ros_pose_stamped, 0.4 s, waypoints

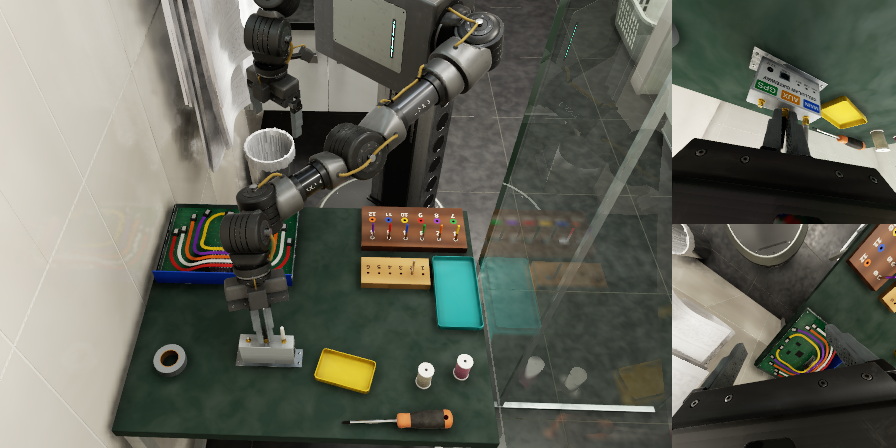R 457 12 235, 0 0 -100, 0 100 0, 110. L 798 303 89, 30 42 -85, -81 59 0, 8. Camera 1111 763 1077, -47 -42 -77, -66 75 0
right_pose: {position: {x: 0.4568, y: 0.0120, z: 0.2353}, orientation: {x: 0.000, y: -1.000, z: 0.000, w: 0.001}}
right_gripper: {position: 0.1100}
left_pose: {position: {x: 0.7976, y: 0.3030, z: 0.0891}, orientation: {x: -0.437, y: 0.858, z: 0.124, w: 0.239}}
left_gripper: {position: 0.0082}

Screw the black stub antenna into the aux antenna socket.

right_pose: {position: {x: 0.4562, y: 0.0120, z: 0.2359}, orientation: {x: 0.000, y: -1.000, z: 0.000, w: 0.000}}
left_pose: {position: {x: 0.7976, y: 0.3051, z: 0.0898}, orientation: {x: -0.192, y: 0.943, z: 0.052, w: 0.265}}
left_gripper: {position: 0.0000}
